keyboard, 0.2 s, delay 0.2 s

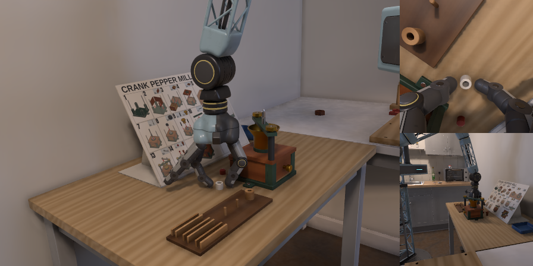R 27 364 827, 0 100 0, -100 0 9, 28, tips 0 -27 176, 30 125 157, 0 24 178, -30 121 160. Base. Camera 1212, -2 28 96, 100 6 0

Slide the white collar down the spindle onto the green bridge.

> x26 thumb 0 4 0 middle 0 -4 0
